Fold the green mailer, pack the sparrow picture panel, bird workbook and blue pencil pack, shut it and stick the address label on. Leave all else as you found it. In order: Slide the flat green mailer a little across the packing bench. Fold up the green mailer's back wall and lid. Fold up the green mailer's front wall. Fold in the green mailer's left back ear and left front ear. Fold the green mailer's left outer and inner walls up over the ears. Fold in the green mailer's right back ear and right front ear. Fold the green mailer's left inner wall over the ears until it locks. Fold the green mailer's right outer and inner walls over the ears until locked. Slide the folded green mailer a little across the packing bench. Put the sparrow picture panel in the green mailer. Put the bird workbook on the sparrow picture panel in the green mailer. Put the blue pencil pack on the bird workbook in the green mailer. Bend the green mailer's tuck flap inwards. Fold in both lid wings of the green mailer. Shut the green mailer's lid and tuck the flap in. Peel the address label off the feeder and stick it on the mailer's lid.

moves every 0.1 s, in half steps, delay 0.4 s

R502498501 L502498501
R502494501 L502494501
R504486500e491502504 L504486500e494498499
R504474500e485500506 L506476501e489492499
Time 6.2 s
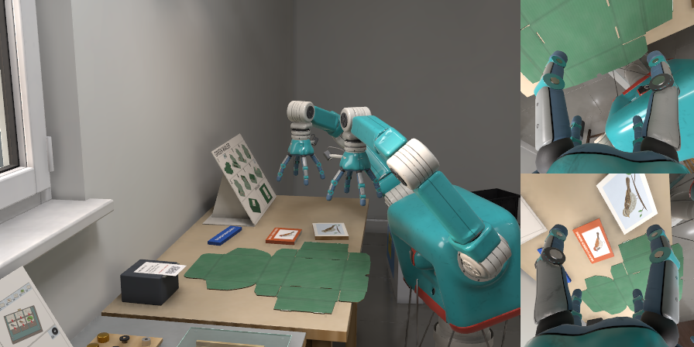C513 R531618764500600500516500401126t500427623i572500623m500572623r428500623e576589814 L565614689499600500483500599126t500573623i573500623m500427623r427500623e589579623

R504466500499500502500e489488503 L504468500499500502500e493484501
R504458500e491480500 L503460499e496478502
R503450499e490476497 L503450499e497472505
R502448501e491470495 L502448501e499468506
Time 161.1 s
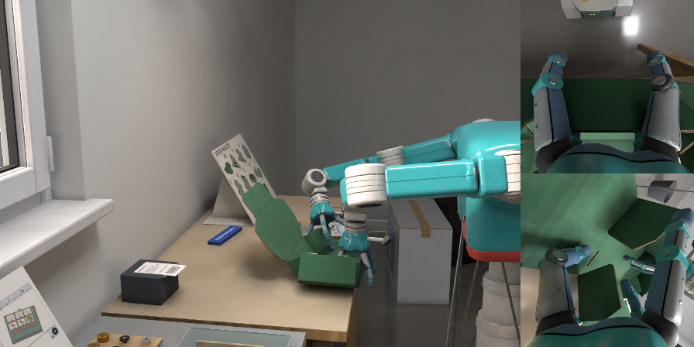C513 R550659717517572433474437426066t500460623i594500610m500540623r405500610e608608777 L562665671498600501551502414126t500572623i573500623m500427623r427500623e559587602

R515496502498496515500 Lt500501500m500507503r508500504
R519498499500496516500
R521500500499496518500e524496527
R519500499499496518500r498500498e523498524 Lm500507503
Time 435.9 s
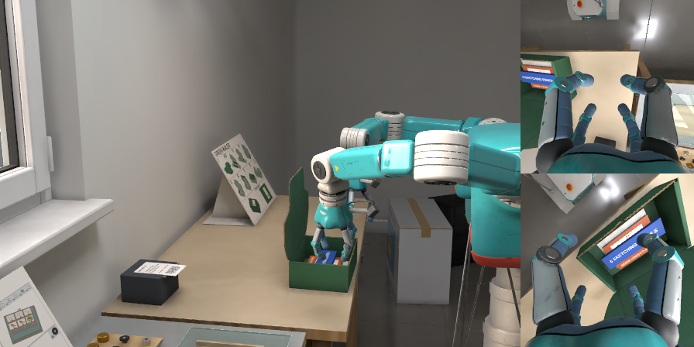C513 R562628691492599487401492508101t500442623i558500623m500556623r441500623e603576760 L540623607507596526552518417053t500533623i533500623m500466623r467500623e580559536

R429460597478466515500t500509500i490500500m500495500r511500500 L452446585551498487500
R420486565478468515500t500508500i495500500m500495500r505500500 L453448583550498489500
R408518528479470516500t500511500i496500500m500497500r504500500 L455454576545498489500
R400542506482472515500t500504500i492500499m500492499r507500499 L459458569542498491500e465590561
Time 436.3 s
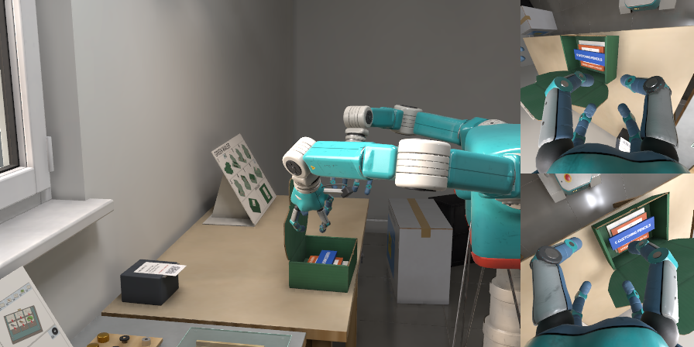C513 R562614715486594468403480485080t500449623i544500623m500542623r456500623e621574782 L530610626516579560556542429053t500533623i533500623m500466623r467500623e573564543

R425540499487480511500t500515496i476500492m500476492r525500492 L471470548531498494500e478586547
R468518496t500502500i498500500m500499500r502500500 L486490517515498494500
R497500498t500512498i490500497m500490497r511500497 L502492504
Rt500497501i513500503m500512503r488500503
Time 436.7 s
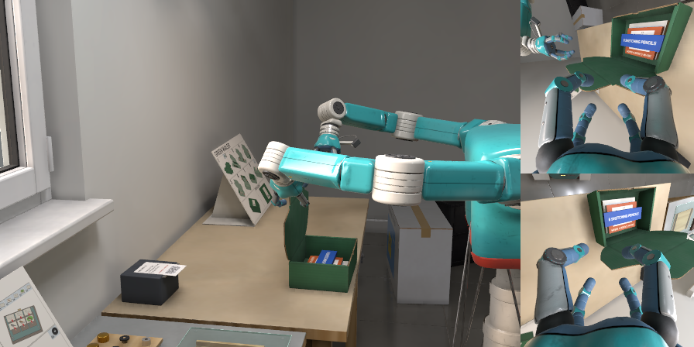C513 R544611730486585449412465467062t500460623i535500623m500535623r464500623e619581780 L519598645522550584562559448053t500533623i533500623m500466623r467500623e565574555

Rt500498501m500509502
hold
Ri505500501
hold
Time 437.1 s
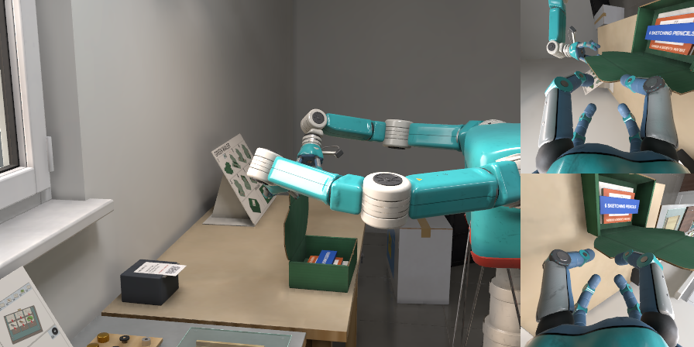C513 R534616730487581443417459461043t500469622i524500621m500525621r476500621e612585773 L515594651524537590564563457053t500533623i533500623m500466623r467500623e562585562

L501498498
hold
hold
L503498502m500501500
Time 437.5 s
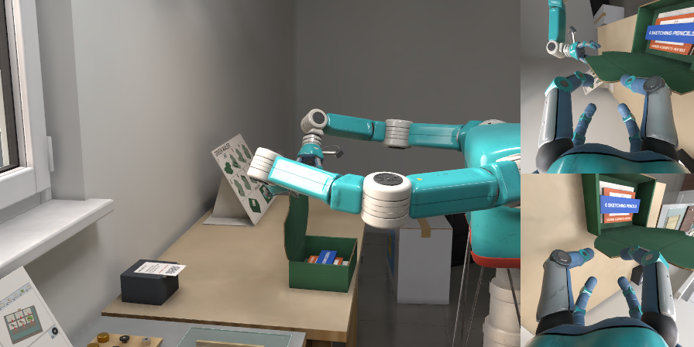C513 R534616730487581443417459461053t500467623i533500623m500533623r468500623e612585773 L515594651523537590564563457053t500533623i533500623m500466623r467500623e562585562

L507504516501500503500t500496500i496500500m500505500r504500500
L511510529e494522515
L510512535t500496500m500505500r504500500
L510512535t500496500i496500500m500505500r504500500
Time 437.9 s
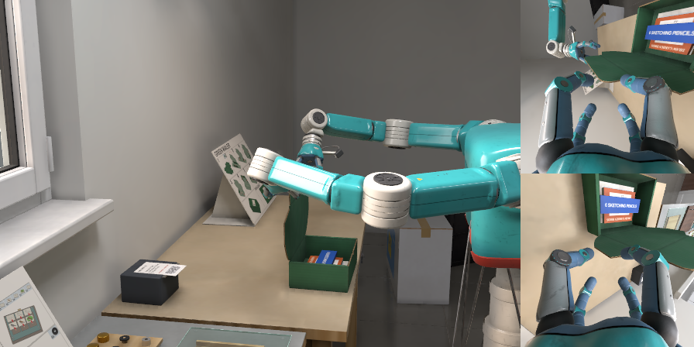C513 R534616730486581443417459461053t500467623i534500623m500533623r467500623e612584773 L515595651523537590564563457053t500533623i533500623m500466623r467500623e562585562

L512512536501500503500t500496500i496500500m500505500r504500500
L511512534t500496500m500505500r504500500
L507506520t500496500i496500500m500505500r504500500
Lt500496500i496500500m500505500r504500500
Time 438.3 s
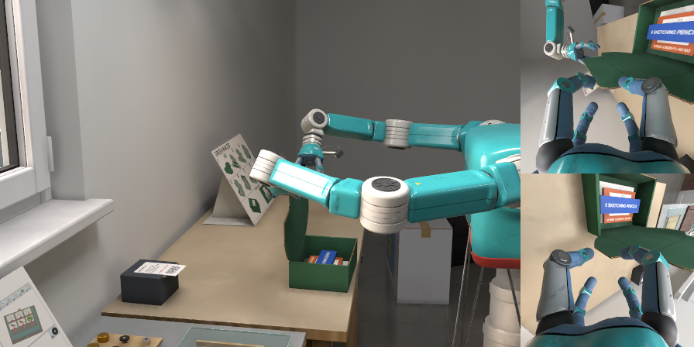C513 R534617730487581443417459461053t500467623i534500623m500533623r467500623e612585773 L516597656523537590563564457045t500530623i530500623m500471623r470500623e561588564

Lt500496500m500505499r504500500
Lt500496500i496500500m500505499r504500500
Lt500496500i496500500m500505500r504500500
Lt500496500r504500500
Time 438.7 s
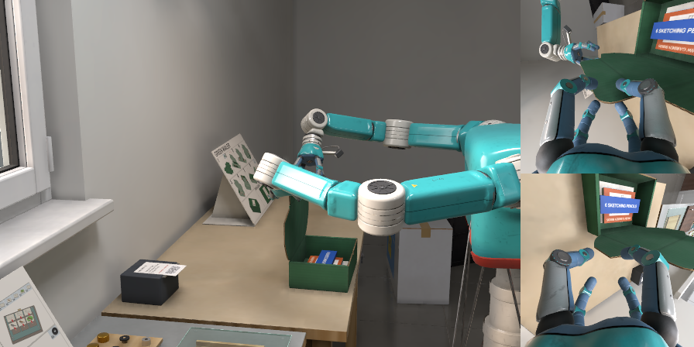C513 R534616730486581443417459461053t500467623i534500623m500533623r467500623e612585773 L518600663523537590563565457035t500525623i526500623m500476623r475500623e561590567

Lt500496500i496500500m500504500r504500500
Lt500496500i496500500m500505500r505500500
Lt500496500i496500500m500505500r505500500
Lt500496500i496500500m500505500r505500500
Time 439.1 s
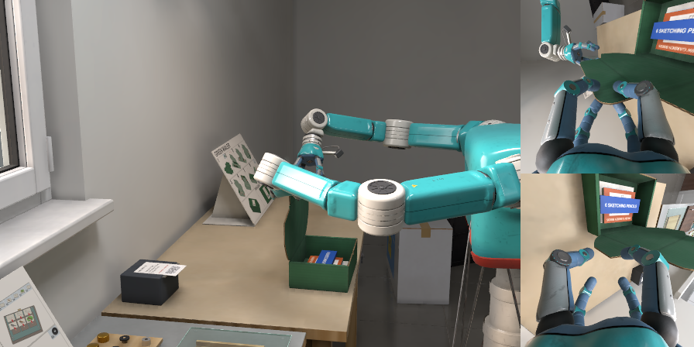C513 R534616730486581443417459461053t500467623i534500623m500533623r467500623e612585773 L518600663523537590563565457025t500520623i522500623m500482623r479500623e561590567

Lt500495500i496500500m500505500r505500500
Lt500495500i496500500m500505500r505500500
Lt500495500i496500500m500505500r505500500
L503498499501500503500t500501500i496500501m500501500r505500500
